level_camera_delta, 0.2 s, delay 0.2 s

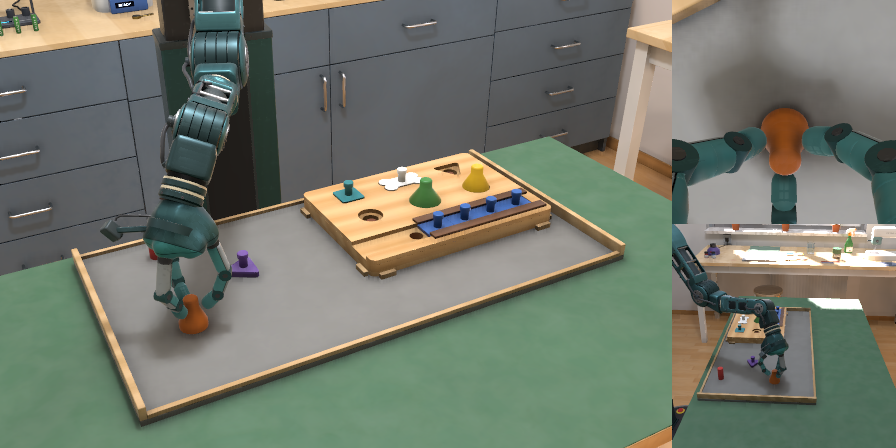R -217 643 899, 0 100 0, 43 0 90, 30, tips 0 -23 152, 20 12 153, -20 11 152. Base. Camera 699, -1 50 86, 100 2 0

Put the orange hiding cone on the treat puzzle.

R500500500500500500474t500510500i491495499m507496500 B500500500
